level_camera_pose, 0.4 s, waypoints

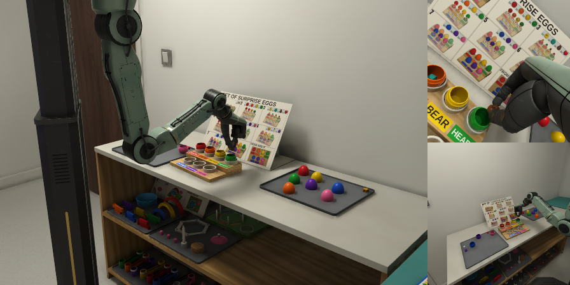R 75 588 1772, 6 100 6, 62 -9 78, 0, tips 20 43 148, 22 69 149, 8 54 76, -13 51 68. Camera 1468, 0 31 95, 100 1 0
R519647693506600506562491578000t500500500i500500500m500500500r500500500

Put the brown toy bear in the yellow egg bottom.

R507652705505600507561491578000t501509497i501491497m500499501
